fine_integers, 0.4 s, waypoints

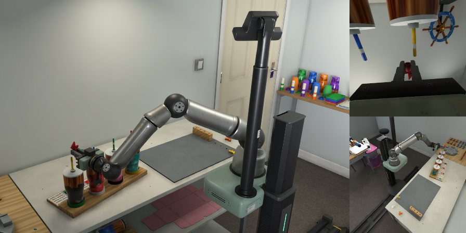R 492 617 282, 98 19 3, -19 98 0, 15. Base. Camera -760 1164 986, 69 -61 -38, -66 -76 2
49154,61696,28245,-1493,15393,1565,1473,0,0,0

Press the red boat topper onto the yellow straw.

48732,63651,28045,-1512,15273,1541,0,-1,37,1
